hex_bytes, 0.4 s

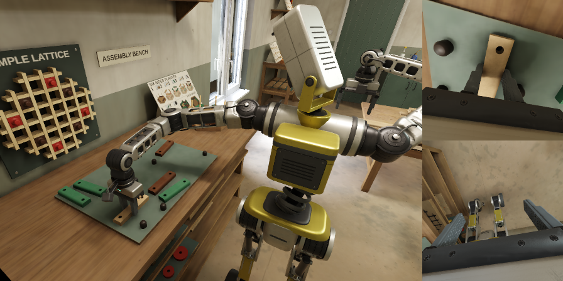R 623 337 912, 0 100 0, 89 0 -46, 110. L -264 606 566, 0 100 0, -89 0 45, 35. Base. Camera 632, 2 49 87, 100 -3 0

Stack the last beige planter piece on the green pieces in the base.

8008008008008008000007DB80E68F800800800C3A800800800
